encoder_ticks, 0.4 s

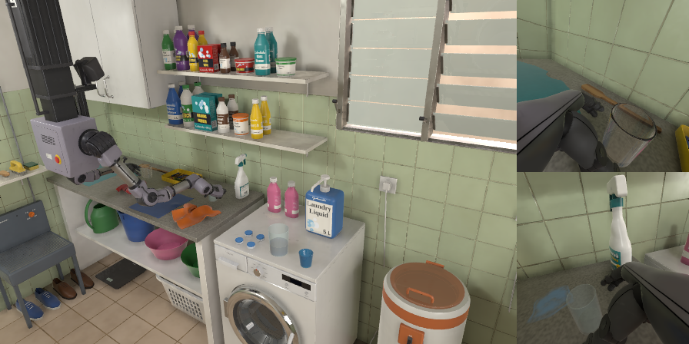R joints 19 14 72 35 -41 29, 643 -317 917, 33 60 -73, 88 -48 0, 93, tips 15 -8 124, 25 100 126, 5 100 126, -11 40 65, -27 38 59. L joints 15 16 69 13 -26 65, 639 401 916, 59 -47 -65, -62 -79 0, 96, tips 15 12 123, 26 -106 124, 5 -106 125, -11 -40 66, -27 -38 59. Torso joints 578. Base. Camera -857 -1798 1922, 74 56 -39, 59 -81 -5
2265,2206,2866,2450,1584,2379,93,15,-8,124,25,100,126,5,100,126,-11,40,65,-27,38,59,2217,2226,2834,2194,1748,2793,96,15,12,123,26,-106,124,5,-106,125,-11,-40,66,-27,-38,59,578,0,0,2048

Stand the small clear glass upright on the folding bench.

2201,2287,3021,2476,1511,2461,96,15,-12,123,26,105,125,5,107,125,-11,40,66,-27,38,59,2118,2310,3018,2225,1665,2860,96,15,13,123,26,-106,124,5,-106,125,-11,-40,66,-27,-38,59,578,0,0,2048
